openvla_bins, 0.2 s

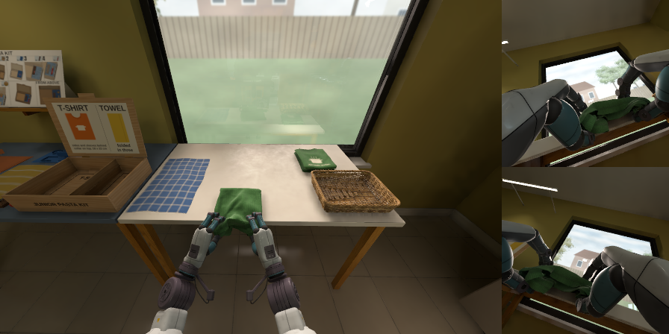R -1 232 674, -37 -26 89, 1 -96 -28, 36, tips 22 29 153, 30 85 154, 5 84 154. L -124 234 678, 39 -25 89, 0 96 26, 34, tips 22 -28 153, 30 -81 155, 6 -84 155. Base. Head 0 35. Camera 582, 0 -82 -57

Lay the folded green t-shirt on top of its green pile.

128 126 126 129 128 128 60 128 130 128 128 126 128 128 126 128 128 126 126 129 128 128 56 128 126 128 128 131 128 128 131 128 128 128 128 128 128
